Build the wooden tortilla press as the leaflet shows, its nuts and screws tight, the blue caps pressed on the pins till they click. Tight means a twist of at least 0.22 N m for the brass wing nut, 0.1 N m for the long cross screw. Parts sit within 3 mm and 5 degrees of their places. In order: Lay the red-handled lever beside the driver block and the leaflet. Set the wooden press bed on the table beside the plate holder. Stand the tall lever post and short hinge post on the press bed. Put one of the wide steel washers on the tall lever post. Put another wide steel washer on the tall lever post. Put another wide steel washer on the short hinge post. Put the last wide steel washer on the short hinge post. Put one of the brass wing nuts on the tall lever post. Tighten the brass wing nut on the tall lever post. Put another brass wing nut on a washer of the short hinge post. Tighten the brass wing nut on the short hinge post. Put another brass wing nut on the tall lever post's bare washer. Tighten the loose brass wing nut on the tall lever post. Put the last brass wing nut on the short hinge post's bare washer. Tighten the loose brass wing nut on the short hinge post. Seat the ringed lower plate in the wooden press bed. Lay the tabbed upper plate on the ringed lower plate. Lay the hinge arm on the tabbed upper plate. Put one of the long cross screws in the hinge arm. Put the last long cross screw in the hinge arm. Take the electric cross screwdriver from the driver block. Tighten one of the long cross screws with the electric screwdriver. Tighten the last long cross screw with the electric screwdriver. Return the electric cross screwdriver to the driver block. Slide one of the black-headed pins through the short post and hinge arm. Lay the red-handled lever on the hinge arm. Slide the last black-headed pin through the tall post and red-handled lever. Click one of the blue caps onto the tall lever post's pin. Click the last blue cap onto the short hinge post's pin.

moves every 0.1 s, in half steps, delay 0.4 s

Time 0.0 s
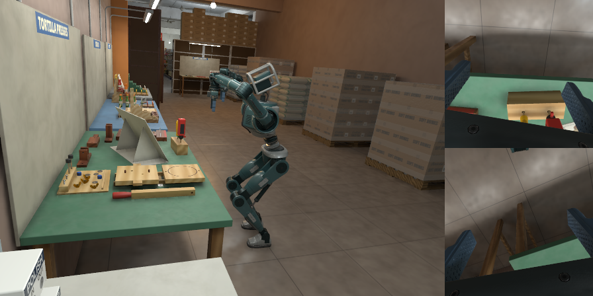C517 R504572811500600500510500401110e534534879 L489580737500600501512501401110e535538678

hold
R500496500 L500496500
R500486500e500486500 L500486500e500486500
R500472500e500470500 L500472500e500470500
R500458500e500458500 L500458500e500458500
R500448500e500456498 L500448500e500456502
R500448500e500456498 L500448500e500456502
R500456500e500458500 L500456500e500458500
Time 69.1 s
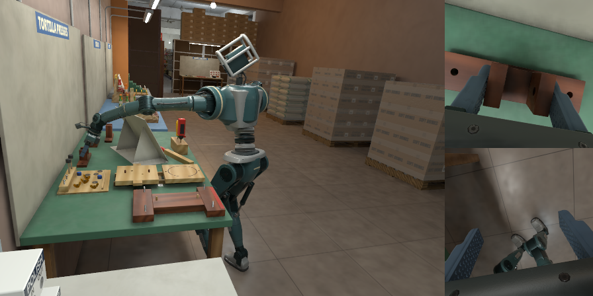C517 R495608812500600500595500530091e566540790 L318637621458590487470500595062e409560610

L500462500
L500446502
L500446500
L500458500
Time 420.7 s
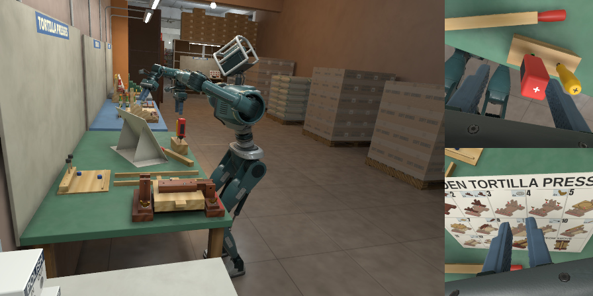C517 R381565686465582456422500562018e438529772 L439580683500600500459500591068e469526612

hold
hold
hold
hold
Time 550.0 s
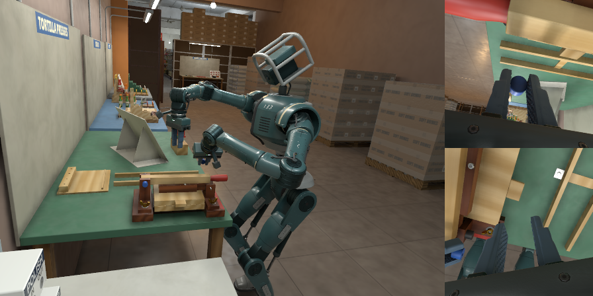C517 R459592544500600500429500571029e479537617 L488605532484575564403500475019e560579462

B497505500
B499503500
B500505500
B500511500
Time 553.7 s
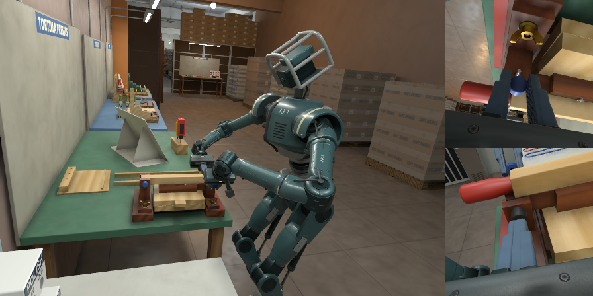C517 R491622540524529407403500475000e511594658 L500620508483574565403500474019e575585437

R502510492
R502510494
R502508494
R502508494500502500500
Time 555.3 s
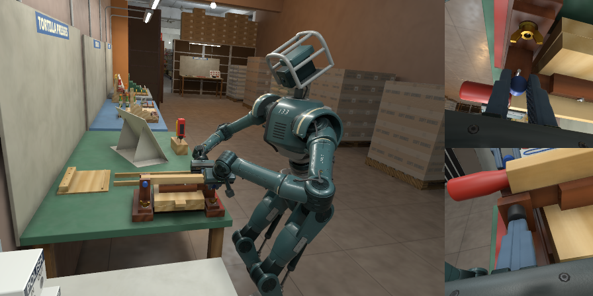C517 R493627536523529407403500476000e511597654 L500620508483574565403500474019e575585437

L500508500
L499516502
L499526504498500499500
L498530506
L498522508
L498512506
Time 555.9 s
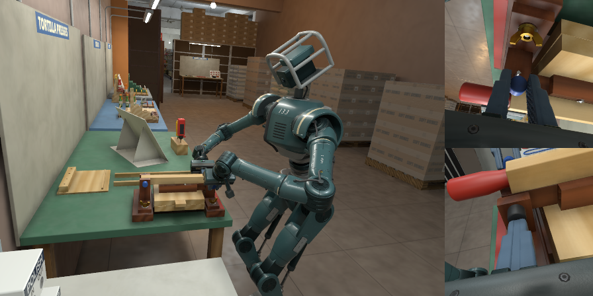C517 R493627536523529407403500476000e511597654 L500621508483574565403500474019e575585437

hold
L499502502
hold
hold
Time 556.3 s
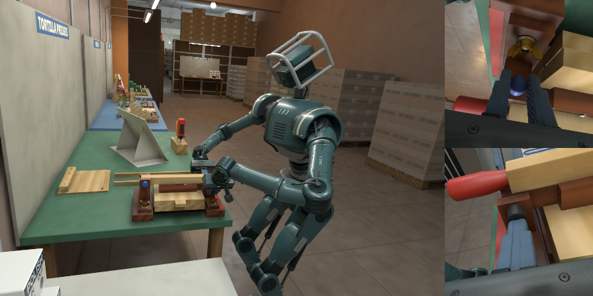C517 R493627536523530407403500476000e511597654 L500626510483575564403500474019e575587438

hold
L499500504500502500500
L496500507
L495500509
L497500510
L497500512
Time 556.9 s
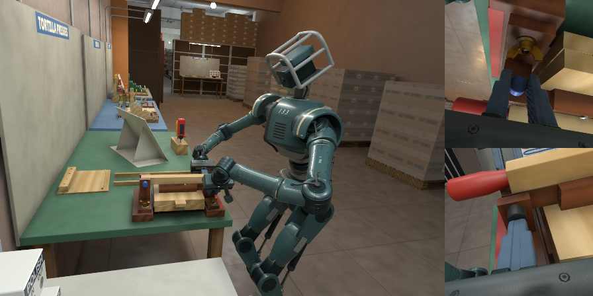C517 R493627536523530407403500476000e511597654 L500627510483575564403500474019e574587438

L497500512
L497500512
L497500510
L498500508
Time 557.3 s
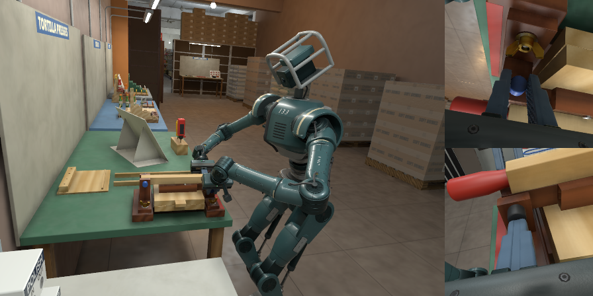C517 R493627536523530407403500476000e511597654 L499627512484575564403501475019e573588439

hold
hold
hold
L498500506501500502490
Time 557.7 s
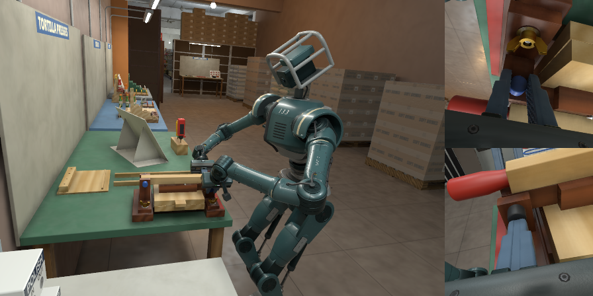C517 R493627536523530407403500476000e511597654 L499627514484575564403500475019e571589440

R502500494
R502500492 L497500510
R503500488 L499500512
R505500485 L497500518
R506500481 L496500522
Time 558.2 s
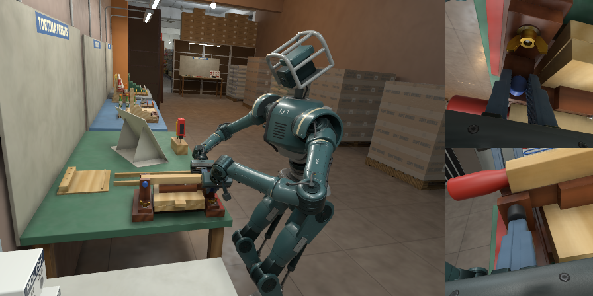C517 R493627536523530407403500476000e511597655 L499627514484575564403500475019e571589440

R507500477 L495500524
R507500475 L495500526504502501500
hold
L494500527
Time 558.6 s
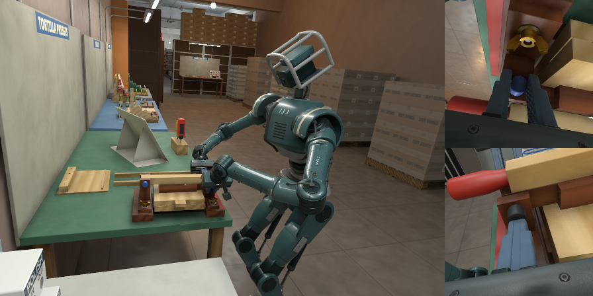C517 R492627536523530407403500476000e511597655 L499627514483576563403500475019e571589440

hold
hold
R505498485 L495500515
R504498495 L499500504
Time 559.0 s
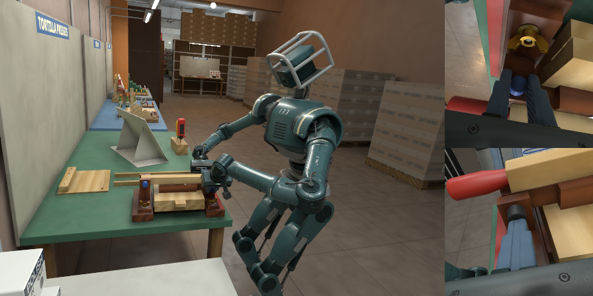C517 R492627536523530407403500476000e511597654 L499627514484577562403500475019e570588440

R501498504 L501500498
R496500513 L502500494
L502500492
hold
R500500500
hold
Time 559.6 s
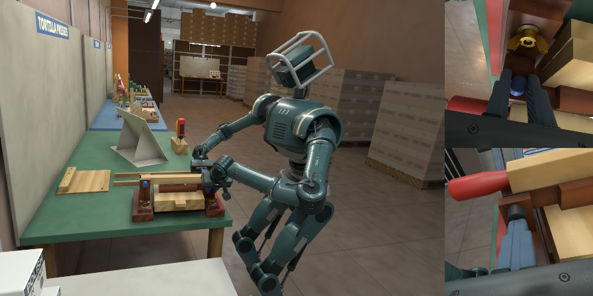C517 R493627536523529407403500476000e511597655 L499627514484575564403500475019e571589440

L500500500
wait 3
R499494512 L501500498500500500510
R495486524 L501500498500500500508
R493484529
R494484527500500500540 L501498496
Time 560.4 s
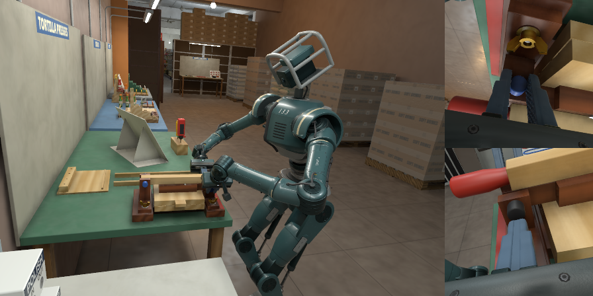C517 R492627538523529407403500476000e511597656 L499627514483575564403500475019e572589440

R502480521 L506492481
R515472519 L510486465
R528456525 L510484459
R540442533 L511484464500500500513
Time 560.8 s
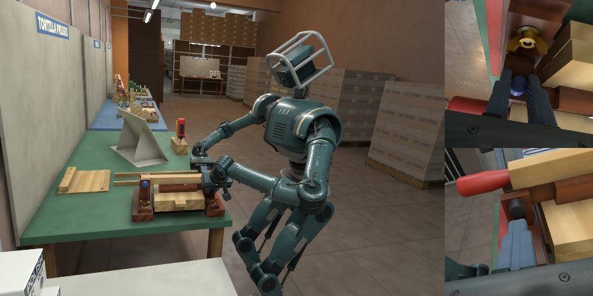C517 R491624542523529407403500476000e513595659 L499627514483575564403500475019e572589440

R543436538 L516480475
R543436538 L524472488
R534450527 L537456494
R524468518501498498500 L550442494
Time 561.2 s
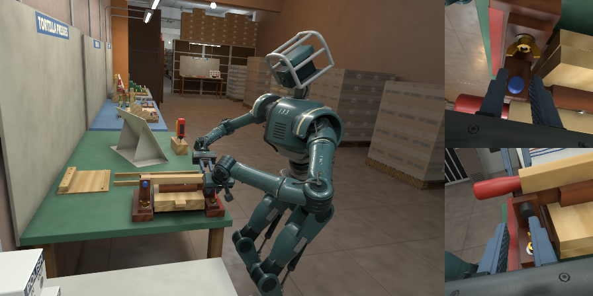C517 R494618547523530407403500476029e515590665 L500625507483575564403500475027e575586437

R512484508 L557436492
L556438494
L543452494
L528468496
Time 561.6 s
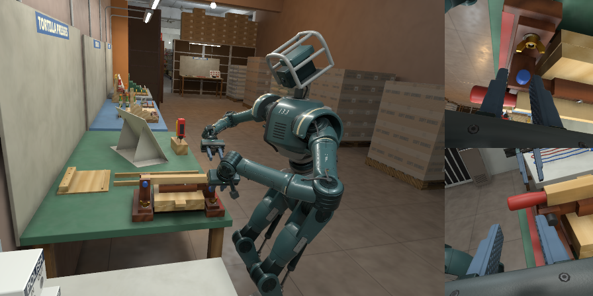C517 R502605554522530407403500476040e520581674 L505618504483575564403500475027e581582434

L515484500
hold
L500500500
hold
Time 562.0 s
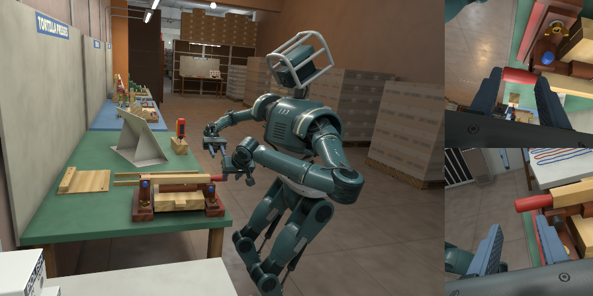C517 R504603555523530407403501476040e520579675 L516605502483575563403499475040e590573430

hold
hold
hold
hold
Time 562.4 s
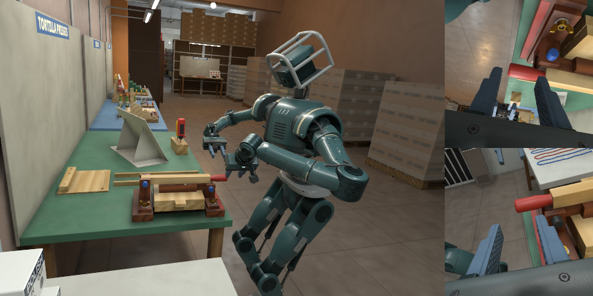C517 R504603555524530407403501476040e520579675 L518603502483575564403500475040e592572430

hold
hold
hold
hold
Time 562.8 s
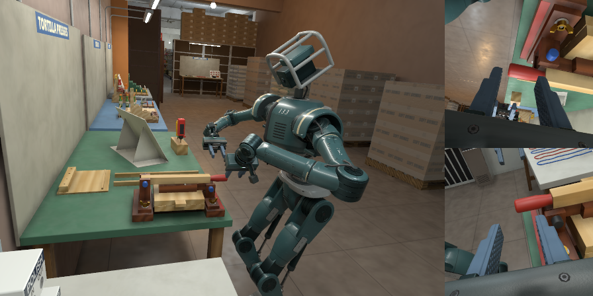C517 R504603555524530407403501476040e520579675 L518603502483575564403500475040e592572430

hold
hold
hold
hold
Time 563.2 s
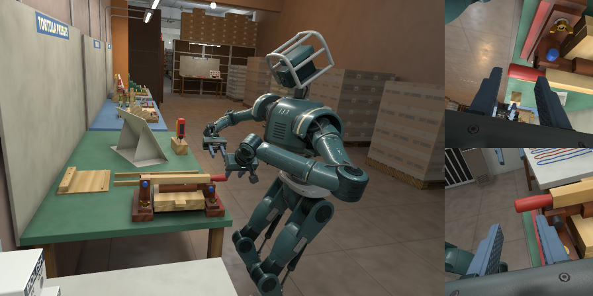C517 R504603555524530407403501476040e520579675 L518603502483575564403500475040e592572430

done
